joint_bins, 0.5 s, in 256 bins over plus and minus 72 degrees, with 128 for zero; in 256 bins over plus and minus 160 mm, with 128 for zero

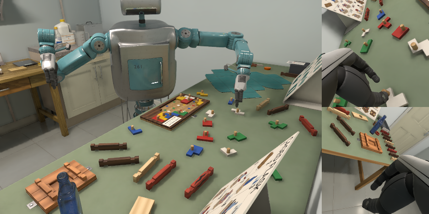R joints 7 57 49 133 73 -106 16, 380 -441 975, 0 0 -100, 100 0 0, 12, tips 15 28 125, 15 65 126, 7 43 74. L joints 52 85 -49 108 88 -45 -7, 496 399 838, 0 0 -100, -89 46 0, 12, tips 15 -28 124, 15 -66 125, 7 -44 74. Torso joints 202. Base. Camera 1410 -153 1310, -89 17 -43, 20 98 -3

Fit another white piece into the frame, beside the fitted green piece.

128 128 128 128 128 128 128 32 128 128 128 128 128 128 128 128 128 127 127 128 126 125 129 131 30 128 126 128 128 130 128 128 128 128 128 128 128 128
